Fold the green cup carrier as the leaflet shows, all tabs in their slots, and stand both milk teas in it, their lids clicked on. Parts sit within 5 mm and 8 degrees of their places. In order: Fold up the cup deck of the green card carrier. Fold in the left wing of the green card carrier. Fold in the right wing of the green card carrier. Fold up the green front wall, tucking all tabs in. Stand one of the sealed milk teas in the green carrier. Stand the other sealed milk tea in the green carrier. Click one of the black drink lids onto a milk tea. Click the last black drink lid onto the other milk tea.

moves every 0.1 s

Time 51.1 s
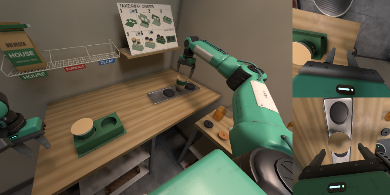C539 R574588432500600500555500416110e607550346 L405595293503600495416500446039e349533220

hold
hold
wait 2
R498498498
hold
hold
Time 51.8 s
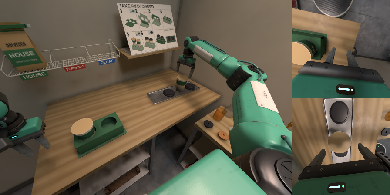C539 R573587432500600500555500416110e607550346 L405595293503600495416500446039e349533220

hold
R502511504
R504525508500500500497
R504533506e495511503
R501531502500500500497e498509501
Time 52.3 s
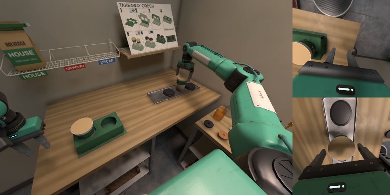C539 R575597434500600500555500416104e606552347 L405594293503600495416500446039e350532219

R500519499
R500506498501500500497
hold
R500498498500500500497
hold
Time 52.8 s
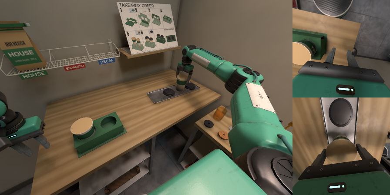C539 R575601434500600500555500416098e607554347 L405594293503600495416500446039e350533219

R499498499500500500497
hold
R500498499500500500497
hold
R499499498500500500497
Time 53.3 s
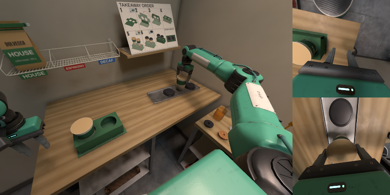C539 R575600434500600500555500416089e606554347 L405594293503600495416500446039e350533219

hold
R500499499500500500497
hold
R500499499501500500497
hold
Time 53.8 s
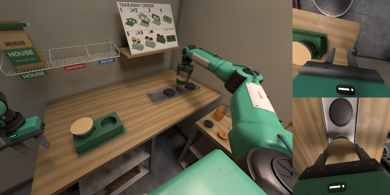C539 R575601434500600500555500416087e607554347 L405594293503600495416500446039e350533219

hold
hold
R499487498
R497474496
R489461490
R479456482
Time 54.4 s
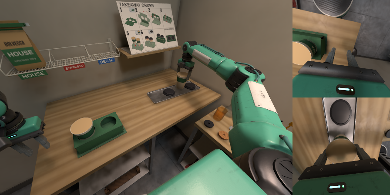C539 R573593433500600500555500416087e607551346 L405594293503600495416500446039e349533219

R470461474500500500500
R464471470e502490497
R461479467
R459483466
R458488465
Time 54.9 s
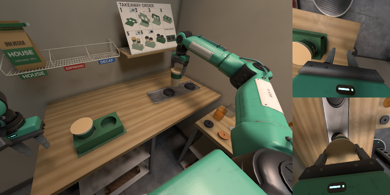C539 R555579418500600501555500416087e609547345 L405594293503600495416500446039e350533219

R457491465
R457494464e493498504
R457496464e491498505
R458498464e487497507
R458499465e485499508
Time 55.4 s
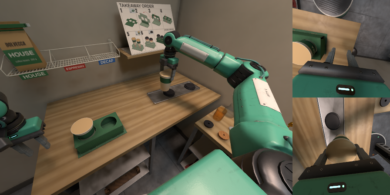C539 R533577401500600501555501416087e606547347 L405594293503600495416500446039e350533219

R457498465e482497509
R457499465
R458499464
R458498465
R458498465
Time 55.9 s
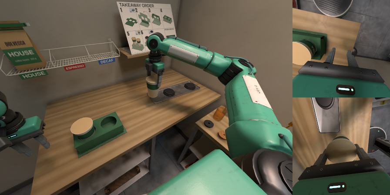C539 R511577383500600501555501416087e596545351 L405594293503600495416500446039e350533219

R458499465e470496511
R459499465e468493510
R459498466e467493509
R459498465500500500500e463495509
R459498466e462495508
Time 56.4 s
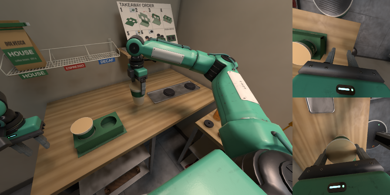C539 R489577365500600500555500416087e580542356 L406594293503600495416500446039e350533219

R459498466e459496507
R459499465e458495505
R459499465
R460500466
R460502466
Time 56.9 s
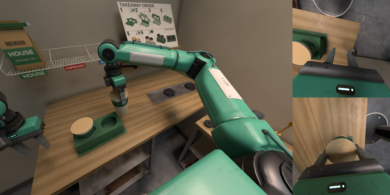C539 R468578347500600500555500416087e558540358 L406594293503600495416500446039e350533219

R461504467
R469504474e465498497
R479503481
R491501491
R499499497
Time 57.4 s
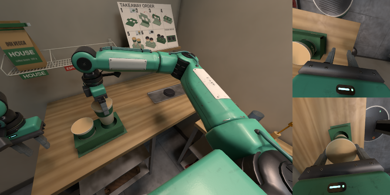C539 R453581336500600500555500416087e543540357 L406594293503600495416500446039e350533220

R502498500
hold
hold
hold
R503498499
R503498500
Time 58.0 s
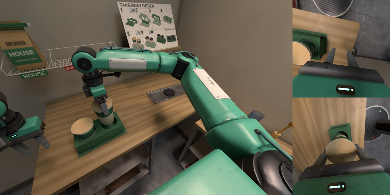C539 R454581336500600500555500416087e543540357 L406594293503600495416500446039e350533220

R503498500
hold
hold
hold
R501503500
R501509500
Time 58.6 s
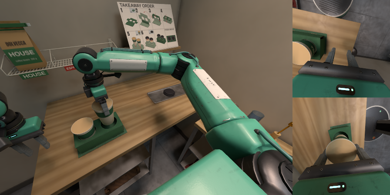C539 R454582336500600500555500416087e543540357 L406594293503600495416500446039e350533220

R501516500
R501520500
R502522499
R502522499
R502522499
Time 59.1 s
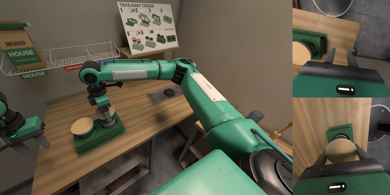C539 R454593336500600500555500416087e544547358 L406594293503600495416500446039e350533219

R501521500e501509501
R501515500
R501509499
R501504499
R501502499
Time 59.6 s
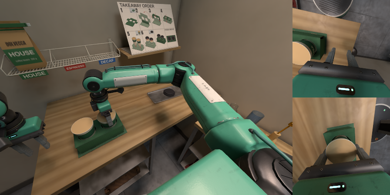C539 R454601336500600500555500416087e544550359 L406594293503600495416500446039e350533220

hold
R502501500500500500523
hold
R502500500
hold
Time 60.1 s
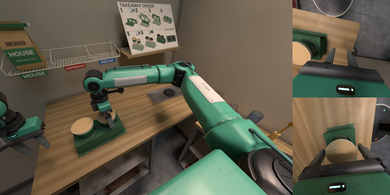C539 R454601336500600500555500416110e544550359 L406594293503600495416500446039e350533220

hold
hold
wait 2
R501487499
R502473499
R505459503
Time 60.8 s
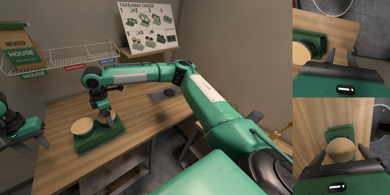C539 R454596336500600500555500416110e544548358 L406594293503600495416500446039e350533220

R511455508
R523466519
R534484529e535495502
R541497535e543502502
R542502536500500500497e542504500
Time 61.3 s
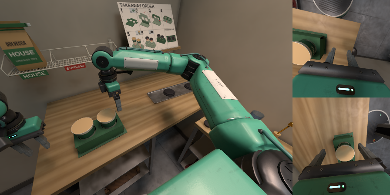C539 R466583348500600500555500416110e557543359 L406594293503600495416500446039e350533220

R542505535
R541506535500500500497
R541508535
R541510535500500500497
R540513535e534507493
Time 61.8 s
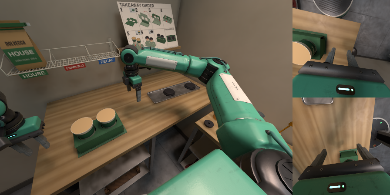C539 R487587367499600500555500416101e579547357 L406594293503600495416500446039e350533219

R539514534500501500497
R539515534
R540516534501500499497
R540516534
R539515534e521506492
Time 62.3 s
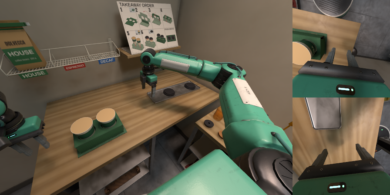C539 R508595385500600500555500416095e594551353 L405593293503600495416500446039e350533219

R539515534e519504492
R539515534
R539515534
R538515534
R539515534
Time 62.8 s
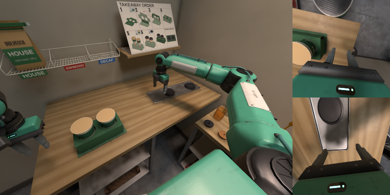C539 R528603404500600500555500416095e603555349 L405593293503600495416500446039e350533219

R539515533
R539515534e503502499
R537515532
R530511526
R521508518
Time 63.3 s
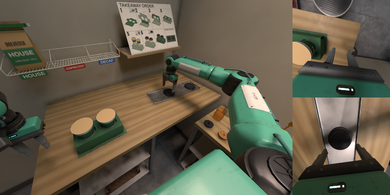C539 R547612421500600500554500416095e605558348 L405594293503600495416500446039e350533219

R510502509
hold
hold
R499499498500500501500
hold
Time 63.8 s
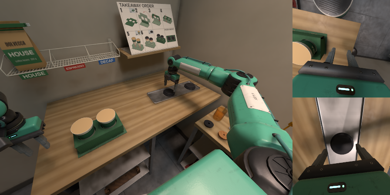C539 R550613423500600500555500416095e605558348 L405594293503600495416500446039e350533220

R500499499
hold
hold
R499498499
R498498498
hold
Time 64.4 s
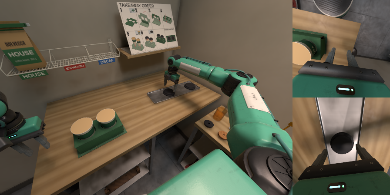C539 R549613423500600500555500416095e605558348 L405594293503600495416500446039e350533219

hold
hold
R501507499
R502515498500500500497
R502519498
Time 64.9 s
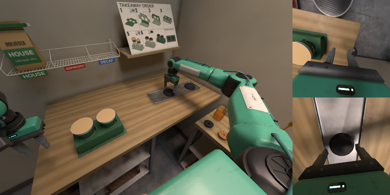C539 R550617423500600500555500416092e605559348 L405594293503600495416500446039e350533219

R501517498500500500497
R501511498
R500503499
hold
R500498499501500500497
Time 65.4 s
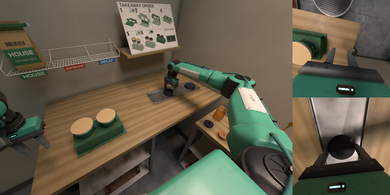C539 R550621423500600500555500416086e605561347 L405594293503600495416500446039e350533219

hold
R500499498500500500497
hold
R500499499500500500497
hold
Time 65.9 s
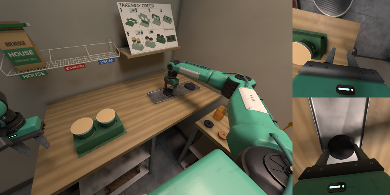C539 R550621423500600500555500416080e606561347 L405594293503600495416500446039e350533219

R500499499500500500497
hold
R499499499500500500497
R500498499500500500497
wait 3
R499487498500500500497
R496473496
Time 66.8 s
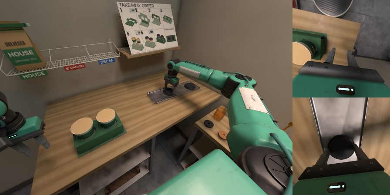C539 R550618422500600500555500416080e605561347 L405594293503600495416500446039e350533219

R489461490e499485501
R481456482e497484502
R474456476e496484502
R469460473
R467464472
